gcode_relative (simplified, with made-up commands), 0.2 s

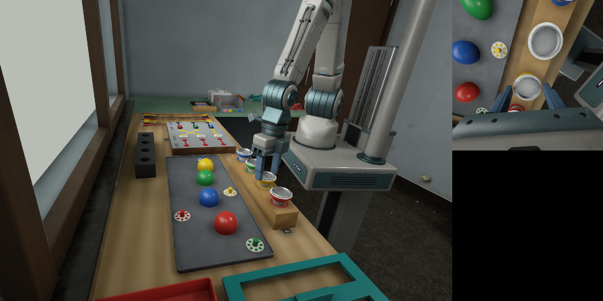R 312 233 92, 0 0 -100, -82 -57 0, 60. Camera 525 828 408, -13 -91 -39, -99 11 8

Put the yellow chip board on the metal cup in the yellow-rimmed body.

G91 G1 X0.0 Y0.3 Z8.6
